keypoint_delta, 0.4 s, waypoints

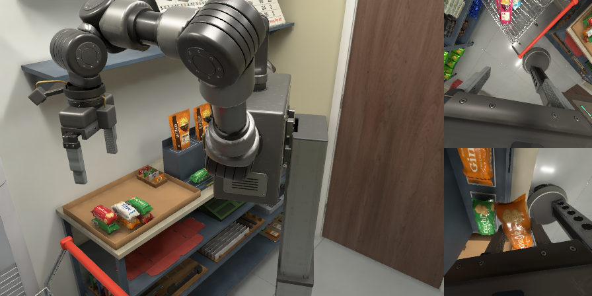R -11 868 1552, -6 98 -20, 95 -1 -32, 50. L -240 348 634, 0 100 0, 21 0 98, 110. Base. Camera 1822, 0 45 89, 100 0 0

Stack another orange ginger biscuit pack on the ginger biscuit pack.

R529500598514499514452500504 L499500500 B500500500
